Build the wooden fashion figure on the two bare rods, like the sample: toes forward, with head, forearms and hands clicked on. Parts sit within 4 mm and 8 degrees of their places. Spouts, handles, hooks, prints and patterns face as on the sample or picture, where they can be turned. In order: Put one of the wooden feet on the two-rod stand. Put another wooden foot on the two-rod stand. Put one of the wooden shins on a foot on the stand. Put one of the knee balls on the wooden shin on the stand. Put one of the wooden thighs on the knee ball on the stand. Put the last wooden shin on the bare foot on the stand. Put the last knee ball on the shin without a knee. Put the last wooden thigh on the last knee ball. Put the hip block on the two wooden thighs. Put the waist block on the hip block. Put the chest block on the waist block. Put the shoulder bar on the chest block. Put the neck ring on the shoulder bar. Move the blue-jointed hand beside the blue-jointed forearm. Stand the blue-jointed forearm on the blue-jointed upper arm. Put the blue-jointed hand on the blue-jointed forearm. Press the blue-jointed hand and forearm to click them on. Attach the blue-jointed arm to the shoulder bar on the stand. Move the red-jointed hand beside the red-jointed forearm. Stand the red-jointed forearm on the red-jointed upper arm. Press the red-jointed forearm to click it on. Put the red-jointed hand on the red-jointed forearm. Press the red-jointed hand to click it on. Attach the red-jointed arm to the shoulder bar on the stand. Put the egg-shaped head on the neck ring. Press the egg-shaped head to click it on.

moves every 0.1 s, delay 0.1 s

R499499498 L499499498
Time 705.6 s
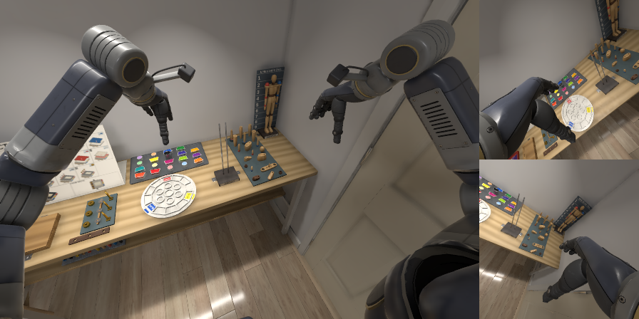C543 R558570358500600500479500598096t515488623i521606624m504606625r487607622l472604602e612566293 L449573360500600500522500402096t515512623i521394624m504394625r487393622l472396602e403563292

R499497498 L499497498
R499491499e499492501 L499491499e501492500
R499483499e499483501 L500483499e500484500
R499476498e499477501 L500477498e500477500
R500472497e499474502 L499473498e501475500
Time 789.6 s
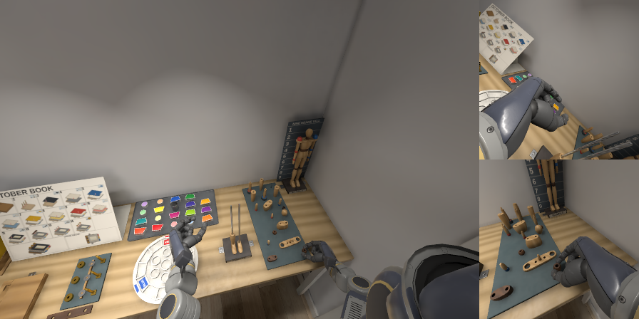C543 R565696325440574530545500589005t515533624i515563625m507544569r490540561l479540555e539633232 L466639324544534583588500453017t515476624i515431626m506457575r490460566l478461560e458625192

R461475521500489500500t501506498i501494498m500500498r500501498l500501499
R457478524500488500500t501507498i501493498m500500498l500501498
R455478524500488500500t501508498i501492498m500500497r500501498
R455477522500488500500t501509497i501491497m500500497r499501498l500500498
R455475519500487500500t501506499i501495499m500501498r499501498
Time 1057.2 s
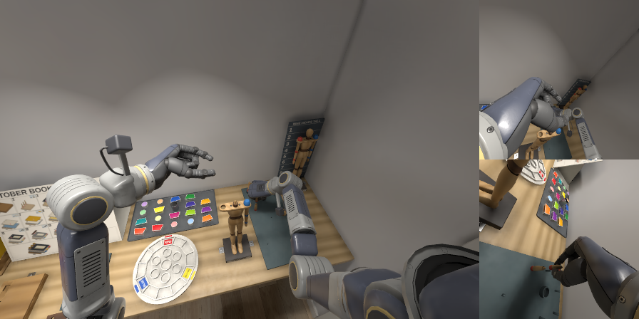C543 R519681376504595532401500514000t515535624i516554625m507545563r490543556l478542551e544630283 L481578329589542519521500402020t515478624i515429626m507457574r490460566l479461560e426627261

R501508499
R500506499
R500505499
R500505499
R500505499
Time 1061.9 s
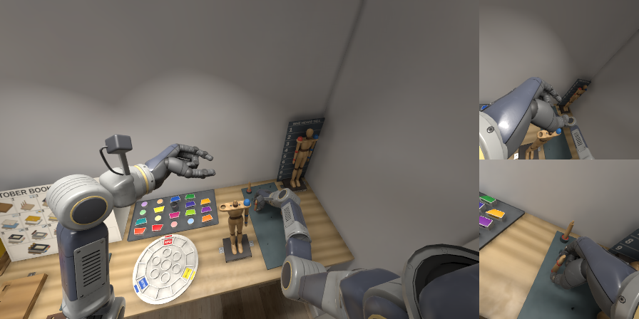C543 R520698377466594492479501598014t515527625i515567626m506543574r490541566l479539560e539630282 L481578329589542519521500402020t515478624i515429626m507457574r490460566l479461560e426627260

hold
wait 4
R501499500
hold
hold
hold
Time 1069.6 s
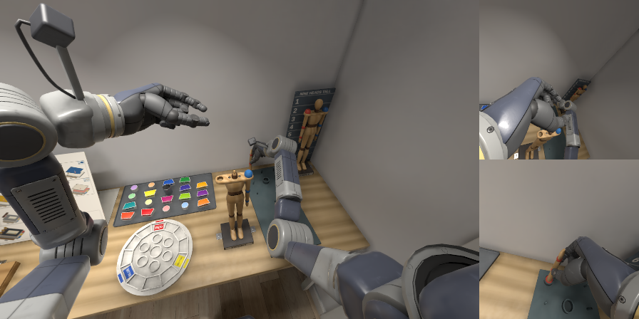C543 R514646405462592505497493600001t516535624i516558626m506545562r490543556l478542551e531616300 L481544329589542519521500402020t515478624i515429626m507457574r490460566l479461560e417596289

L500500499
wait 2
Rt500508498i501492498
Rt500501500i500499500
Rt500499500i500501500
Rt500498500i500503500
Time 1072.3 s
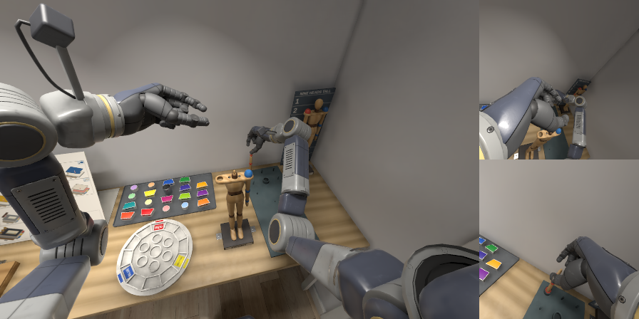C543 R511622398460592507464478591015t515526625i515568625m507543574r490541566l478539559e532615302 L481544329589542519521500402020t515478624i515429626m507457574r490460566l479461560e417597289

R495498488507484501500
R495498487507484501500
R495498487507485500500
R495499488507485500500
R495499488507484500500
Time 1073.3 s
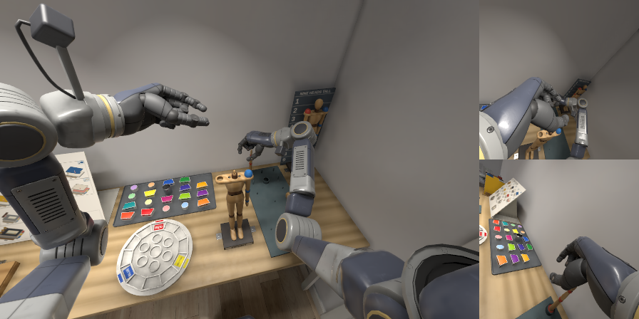C543 R505621385456590507421458545015t515526625i515568625m507543574r490541566l478539559e537615303 L481544329589542519521500402020t515478624i515429626m507457574r490460566l479461560e417597289

R495498488507485501500
R495498488507485501500
R496499490506487500500
R498499493504491500500
R499498495502495500500
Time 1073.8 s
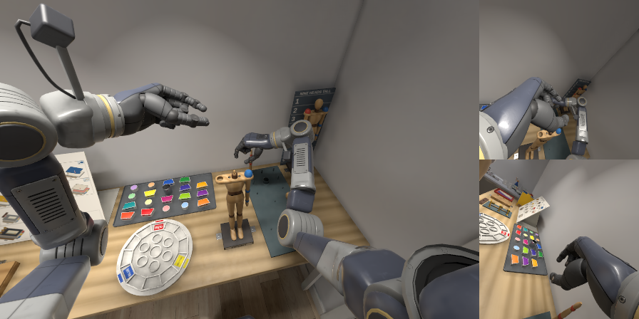C543 R502621380454588506413453517015t515526625i515568625m507543574r490541566l478539559e538613305 L481544329589542519521500402020t515478624i515429626m507457574r490460566l479461560e417597289

R499499497501498500500
hold
hold
hold
B503500500
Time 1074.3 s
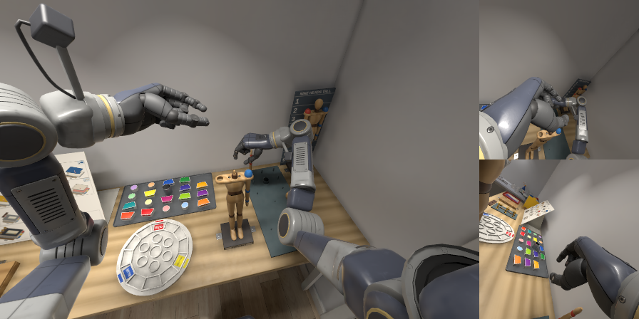C543 R501620379453588506412453511015t515526625i515568625m507543574r490541566l478539559e538613306 L481544329589542519521500402020t515478624i515429626m507457574r490460566l479461560e417597289

B512500500
B524500500
B534500500
B538500500
B535500499
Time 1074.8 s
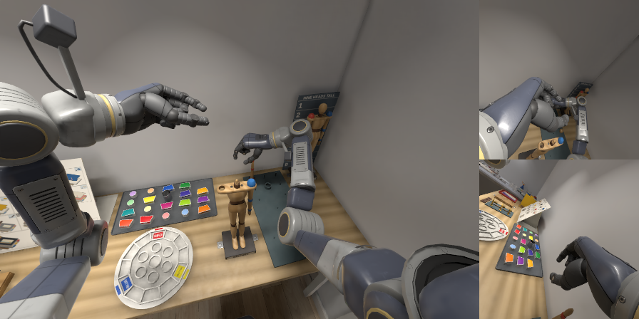C543 R501620380453588506413453512015t515526625i515568625m507543574r490541566l478539559e538613305 L481544330589542519521500402020t515478624i515429626m507457574r490460566l479461560e417597288

B526500499
B512500500
hold
hold
hold
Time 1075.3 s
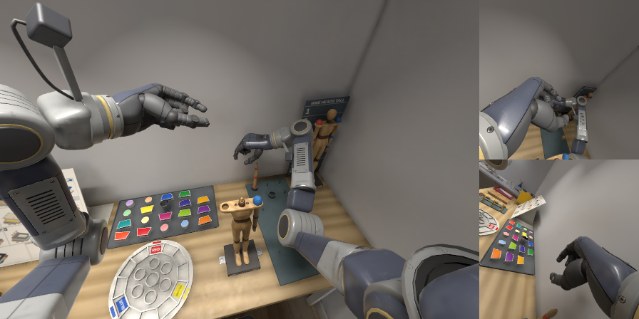C544 R502620378453588506412453512015t515526625i515568625m507543574r490541566l478539559e538613305 L482544328589542519521500402020t515478624i515429626m507457574r490460566l479461560e417596289

hold
hold
hold
hold
hold
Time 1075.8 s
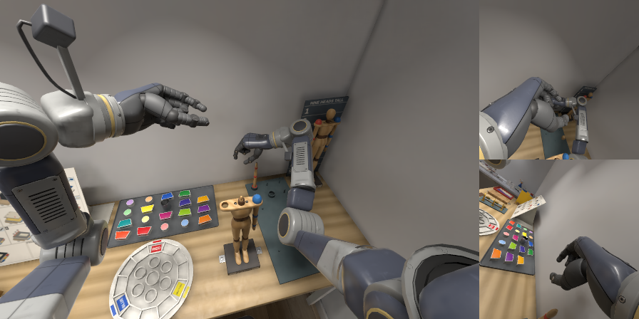C544 R502621379453588506412453512015t515526625i515568625m507543574r490541566l478539559e538613305 L481544329589542519521500402020t515478624i515429626m507457574r490460566l479461560e417597288

hold
R499506502
R499515506
R499524507
R498530506
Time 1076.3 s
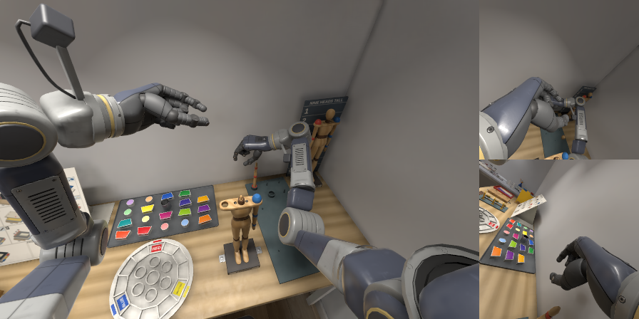C543 R501625381453588506413453512015t515526625i515568625m507543574r490541566l478539559e539613306 L481544329589542519521500402020t515478624i515429626m507457574r490460566l479461560e417597289

R499536503501501500500
R500538500
R500535499
R500529499
R501521499
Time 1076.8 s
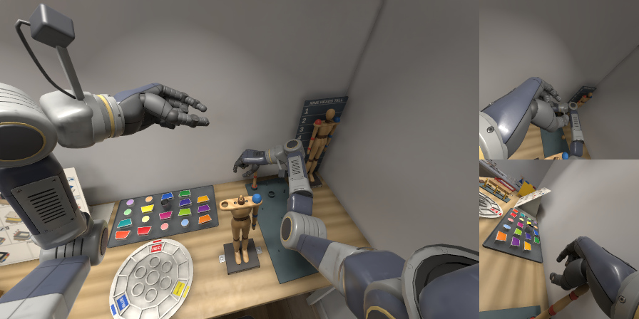C543 R501644382453588506413453512015t515526625i515568625m507543574r490541566l478539559e540615304 L481544329589542519521500402020t515478624i515429626m507457574r490460566l479461560e417597289

R501514498
R500511498
R500510498
R500511498
R500513497
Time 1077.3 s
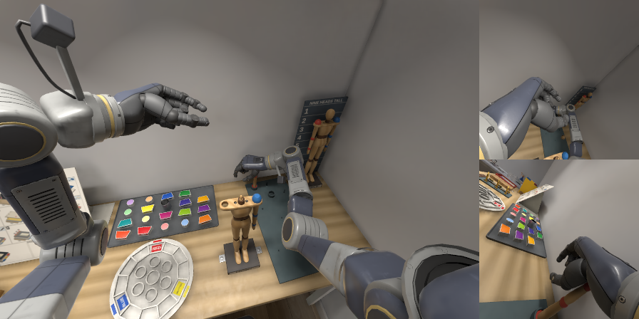C543 R501650383454588508412453512015t515526625i515568625m507543574r490541566l478539559e541616304 L481544329589542519521500402020t515478624i515429626m507457574r490460566l479461560e417597290

hold
R499512497
R499512497
hold
R500510496
R499505497
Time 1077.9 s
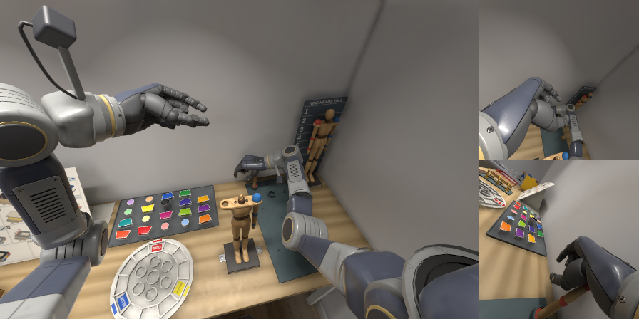C543 R501651384456589509411455511015t515526625i515568625m507543574r490541566l478539559e541615305 L481544329589542519521500402020t515478624i515429626m507457574r490460566l479461560e417597290

R499499497
R499496498
R500495498
hold
R500500497
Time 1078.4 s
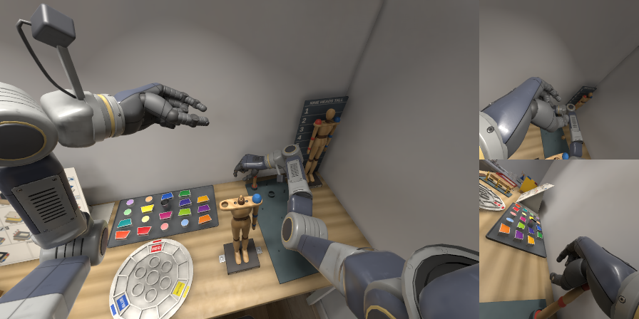C543 R501649382455589507412454512015t515526625i515568625m507543574r490541566l478539559e541615304 L481544329589542519521500402020t515478624i515429626m507457574r490460566l479461560e417597289

R500504498
R500508499
R500511498
R500514497
R500517497
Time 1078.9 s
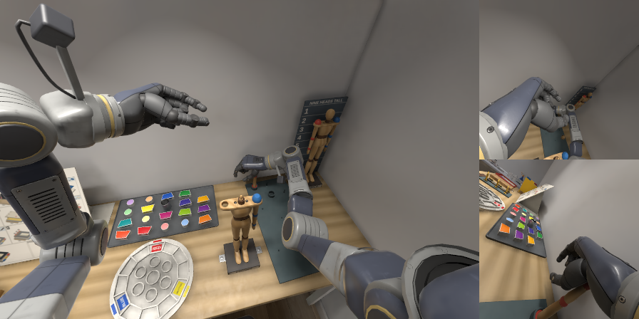C543 R501651383454588508412453512015t515526625i515568625m507543574r490541566l478539559e541615304 L481544329589542519521500402020t515478624i515429626m507457574r490460566l479461560e417597290

R501520497
hold
R500519496
hold
hold
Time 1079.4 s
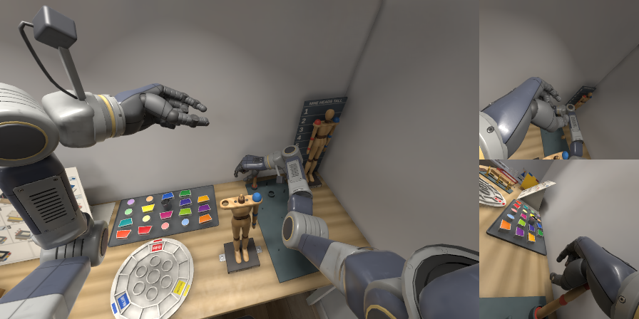C543 R501651385457590510411456511015t515526625i515568625m507543574r490541566l478539559e541615306 L481544330589542519521500402020t515478624i515429626m507457574r490460566l479461560e417597291

hold
R499508494
R499499495
R499495497
R499494498
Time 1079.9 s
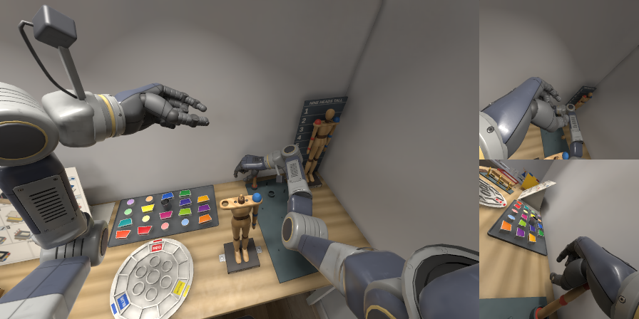C543 R501651383457590508411456512015t515526625i515568625m507543574r490541566l478539559e541615305 L481544330589542519521500402020t515478624i515429626m507457574r490460566l479461560e417597290

hold
R500500497
R500507497
R501513498
R501518498
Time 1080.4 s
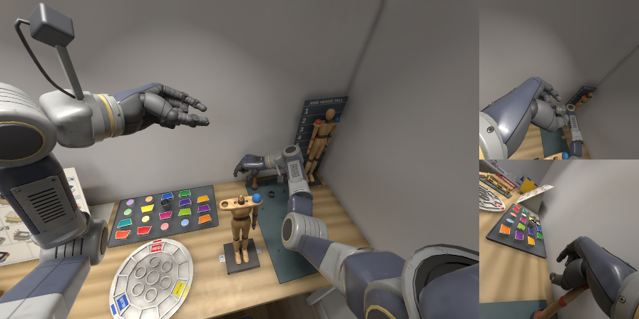C543 R501650382454588507412453512015t515526625i515568625m507543574r490541566l478539559e541616304 L481544329589542519521500402020t515478624i515429626m507457574r490460566l479461560e417597290

R501523496
R501529495
R501534495
R501534494
hold
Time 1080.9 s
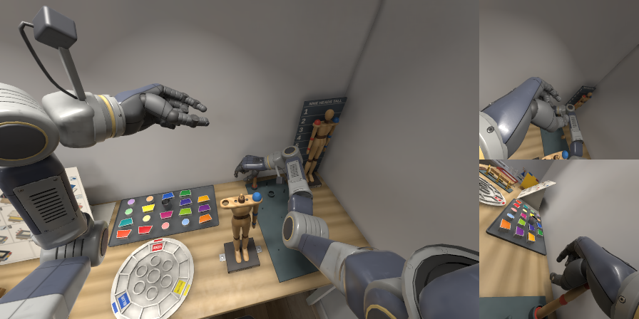C543 R502652386457590511411456511015t515526625i515568625m507543574r490541566l478539559e542615307 L481544330589542519521501402020t515478624i515429626m507457574r490460566l479461560e417598291

hold
hold
R500525493
R499516494
R498505496
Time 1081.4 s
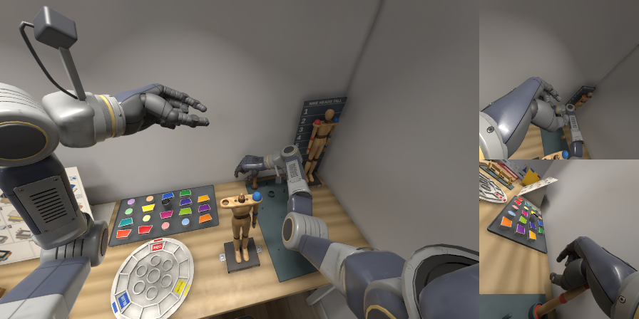C543 R502652385460591511410459511015t515526625i515568625m507543574r490541566l478539559e541616306 L481544330589542519521500402020t515478624i515429626m507457574r490460566l479461560e417597291

R498493497
R499477497
R500462497
R501453497499501503500
R502453498498503502500
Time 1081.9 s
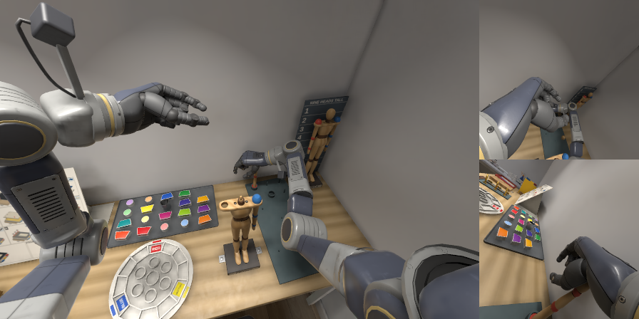C543 R501643382455589507412454512015t515526625i515568625m507543574r490541566l478539559e540615303 L481544329589542519521500402020t515478624i515429626m507457574r490460566l479461560e417597289

R506466500495508501500
R510482502492512500500
R512491502490514499500
R513494502490515499500
R513496501491516499500
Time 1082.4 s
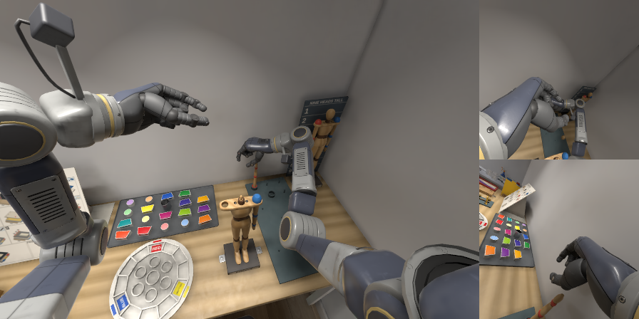C543 R505627383455589504416456531015t515526625i515568625m507543574r490541566l478539559e539615304 L481544329589542519521500402020t515478624i515429626m507457574r490460566l479461560e417597289

R513496501491516499500
R512496501490515499500
R512495501490515499500
R513496502491515499500
R513496502491515499500
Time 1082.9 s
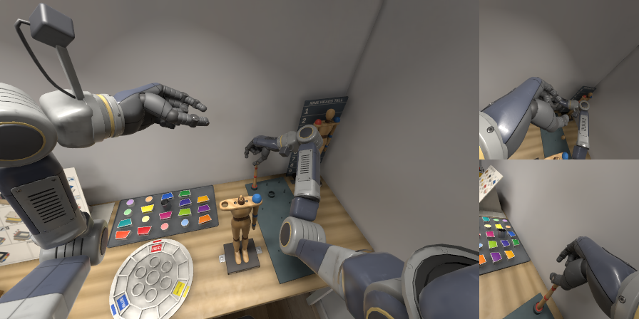C543 R512625384458591500429467562015t515526625i515568625m507543574r490541566l478539559e539617301 L481544329589542519521500402020t515478624i515429626m507457574r490460566l479461560e417597289

R513496501490515499500
R512496501490516499500
R512495502491516499500
R512495502491515499500
R513495501490515498500e496495505
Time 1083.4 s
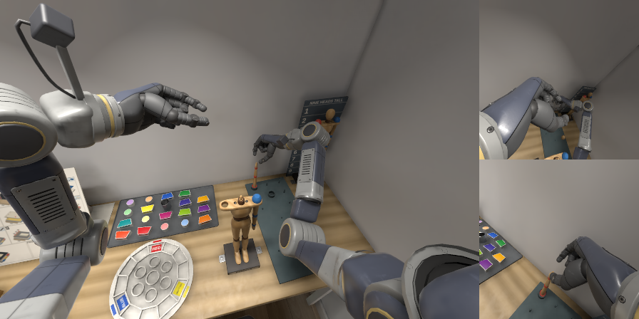C543 R519623386459591496451481585015t515526625i515568625m507543574r490541566l478539559e539618301 L481544329589542519521500402020t515478624i515429626m507457574r490460566l479461560e417597289

R513496501490515498500
R512498501491514499500
R511501501492513499500
R507508500495508499500
R503513500498503500500
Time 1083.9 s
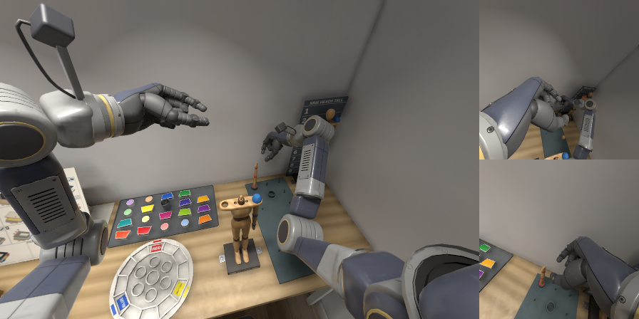C543 R526622387459591491476498597015t515526625i515568625m507543574r490541566l478539559e538616303 L481544329589542519521500402020t515478624i515429626m507457574r490460566l479461560e417597289

R501510499
hold
hold
hold
hold
R497506499t500504499i501498500
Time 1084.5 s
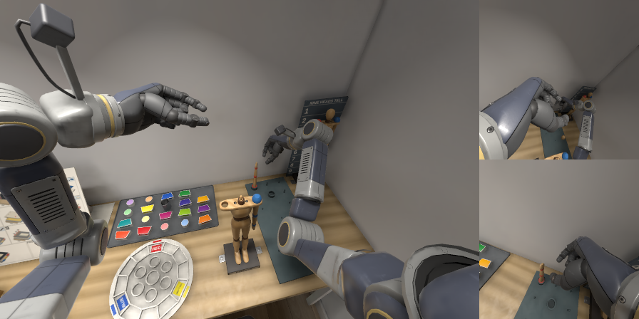C543 R527626387458590491478500598015t515526625i515568625m507543574r490541566l478539559e538617301 L481544329589542519521500402020t515478624i515429626m507457574r490460566l479461560e417597289

R494514499t500508498i501494499m500500499r500500498l501500499
R490521498t500503500i500498500m500500501r500499500l501500500
R488524497t499498500i499501500l500500501
R488526496r500500501
R489525496
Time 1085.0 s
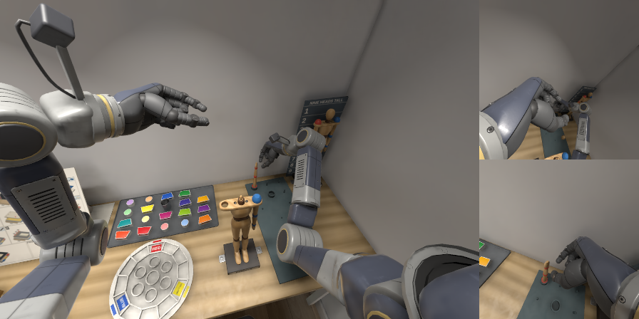C543 R523634386459591491478500598009t515530624i515565625m507543574r490540566l479539559e537620297 L481544329589542519521500402020t515478624i515429626m507457574r490460566l479461560e417597289

R490520497
R493514497
R495510498
R497507498
R498504498
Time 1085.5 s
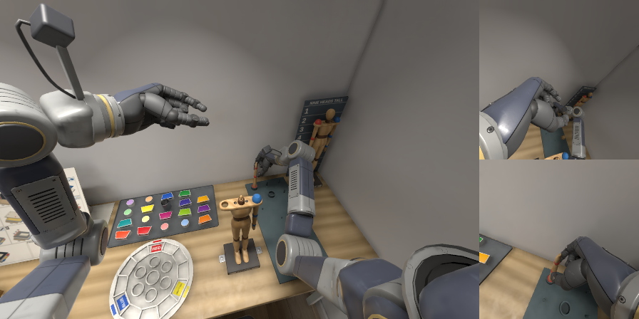C543 R518644385458591491478500598013t515527624i515567625m507543574r490540566l478539560e536623293 L481544329589542519521500402020t515478624i515429626m507457574r490460566l479461560e417597289

hold
hold
hold
Rt500503500i500496500
hold
hold
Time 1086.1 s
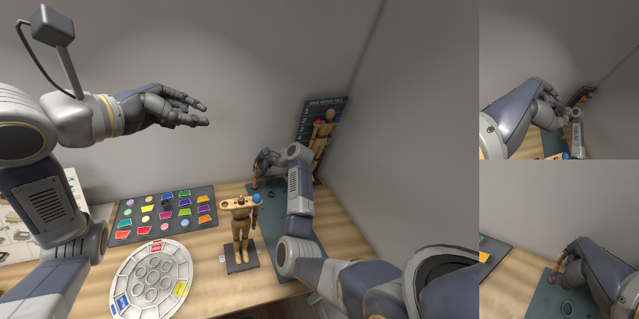C543 R518646385459591491478500598011t515528624i515565625m507543574r490540566l478539560e536624292 L481544329589542519521500402020t515478624i515429626m507457574r490460566l479461560e417597289

Rt500503500i500496500
Ri500496500
Rt500503500i500496500
Rt500503500i500496500
Ri500496500
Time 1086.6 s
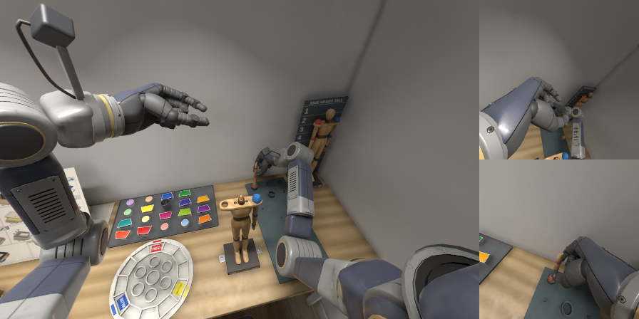C543 R518646385459591491478500598004t515532624i516560625m507543574r490540566l478539560e536624292 L481544329589542519521500402020t515478624i515429626m507457574r490460566l479461560e417597289

Rt500499500i500499500
Rt501504499i501495498m500500499r500500499l501500499
Rt501509497i502491496m500500497r500500497l501500497
Rt501513496i502489496
Rm500500497r500500497
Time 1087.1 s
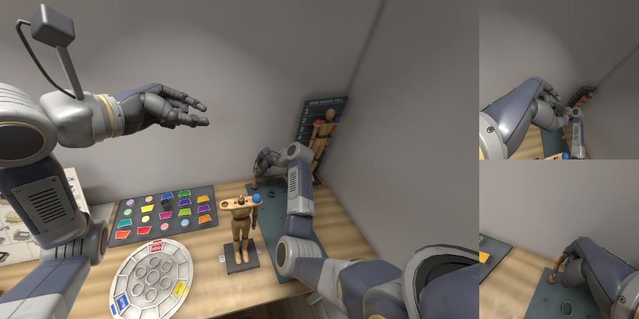C543 R518646385459591491478500598002t515533624i516557625m507543573r490540564l479539558e536624292 L481544329589542519521500402020t515478624i515429626m507457574r490460566l479461560e417597289

Rm500500497r500500497l500500497
Rm500500497
Rm500500497r500500497
Rm500500497r500500497l501501498
R500497499 L500498499
R500492499t502511497m500500497r500501497l500501498e498493501 L500493499e500494499
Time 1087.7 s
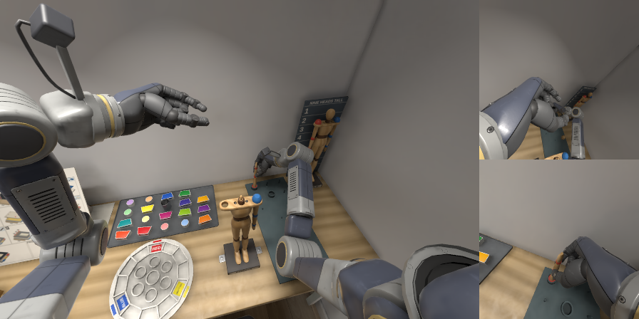C543 R518646385459591491478500598002t515534623i516557625m507544568r490540560l479540554e536624292 L481544329589542519521500402020t515478624i515429626m507457574r490460566l479461560e417597289

R500486499e498485501 L500486498e500488499
R500480499m500500497l500501498e499480501 L500480498e500481500
R500475499500500499500e500479502 L500475498e500477502
R500474499m500501498r499501499l500501499e500479502 L500475499e500476502
R501478499e500479501 L500479499e500480500
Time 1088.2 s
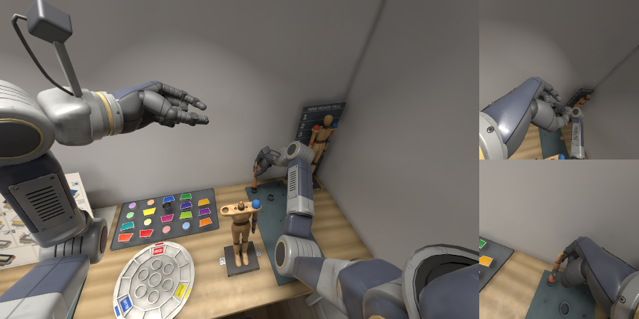C543 R518644385459591491479500598002t515534624i516557625m507544564r491541557l479541551e536623292 L481543329589542519521500402020t515478624i515429626m507457574r490460566l479461560e417595290

R501480499e500479500 L501481499e500482499
R500480499r500502499e500479500 L501480498e500481499
R500480499e500479500 L500479498e500481499
R500479498e500479501 L500478498e500480500
R500479498e500479501 L500480498e501481499
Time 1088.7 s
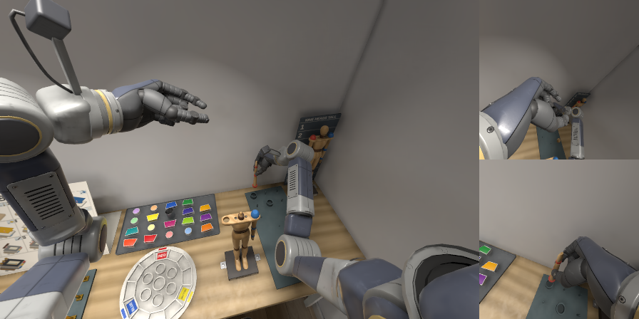C543 R518644385459591491478500598002t515534624i516557625m507545563r490543556l478542551e536623293 L481542329589542519521500402020t515478624i515429626m507457574r490460566l479461560e417595290

R500479499e500479501 L500479499e501481499
R500479499e500479501 L500479499e500481499
R500479499e500479501 L500480498e500481499
R500483499e500480500 L500484498e500485497
R500489499e500484499 L500489499e500491496
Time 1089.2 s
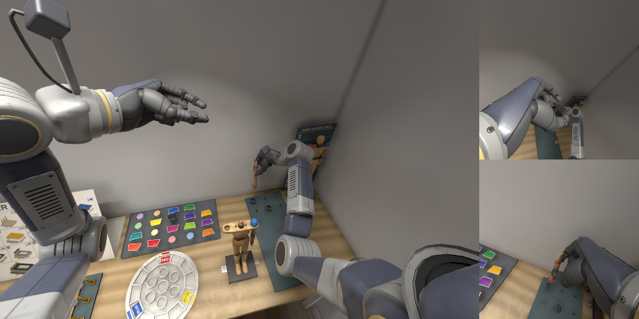C543 R518644385459591491478500598002t515534624i516557625m507545563r490543555l478542551e536623292 L481542329589542519521500402020t515478624i515429626m507457574r490460566l479461560e417595290

Re500492499
hold
hold
hold
hold
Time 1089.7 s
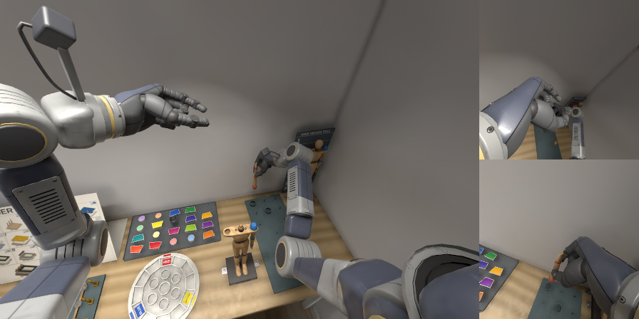C543 R518646385459591491478500598002t515534624i516557625m507545563r490543555l478542551e536624292 L481544329589542519521500402020t515478624i515429626m507457574r490460566l479461560e417597289

hold
B498500500
B488500500
B472500500
B459500500
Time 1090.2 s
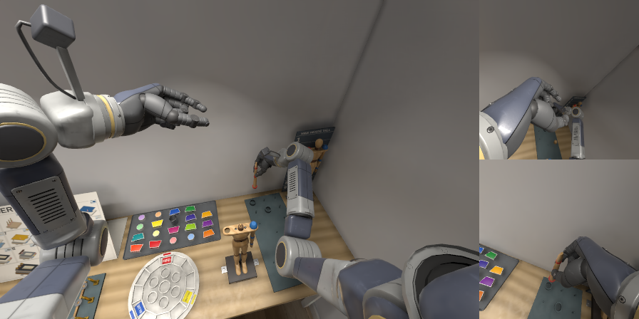C544 R518646384459591490478501598002t515534624i516557625m507545563r490543555l478542551e536624291 L481545328589542519521499402020t515478624i515429626m507457574r490460566l479461560e417597288

B456500500
B464500500
B480500500
L497504512
R497507512499500500500
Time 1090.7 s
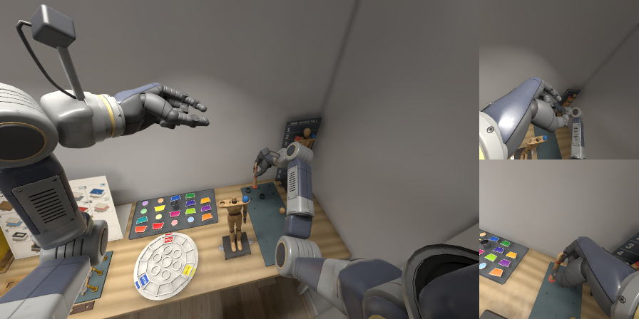C543 R517644388459591492478499598002t515534624i516557625m507545563r490543555l478542551e535624298 L481543330588542520521502402020t515478624i515429626m507457574r490460566l479461560e416597295

R498505509
hold
hold
hold
hold
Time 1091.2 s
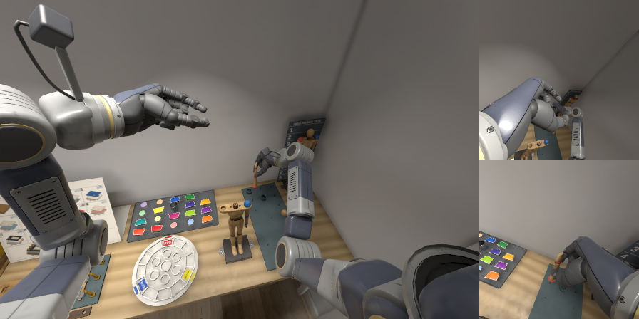C543 R518645385459591491479500598002t515534624i516557625m507545563r490543555l478542551e536624291 L481544328589542519521500402020t515478624i515429626m507457574r490460566l479461560e417597288

hold
hold
hold
hold
L501498494
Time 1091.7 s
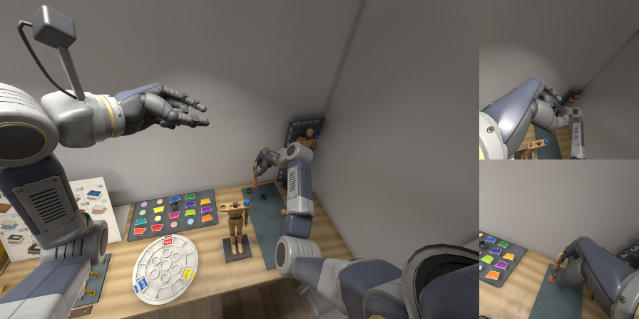C544 R518646385459591491479500598002t515534624i516557625m507545563r490543555l478542551e536624291 L481544329589542519521500402020t515478624i515429626m507457574r490460566l479461560e417597288

hold
hold
R500500499
hold
hold
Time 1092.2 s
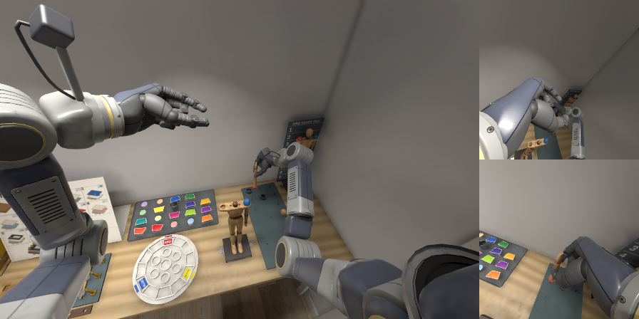C543 R518646385459591491479500598002t515534624i516557625m507545563r490543555l478542551e536624292 L481544329589542519521500402020t515478624i515429626m507457574r490460566l479461560e417597289

hold
hold
R500496497499500503500 Lt500502500i500498500
R501493495499500507500
R502490493498500511500
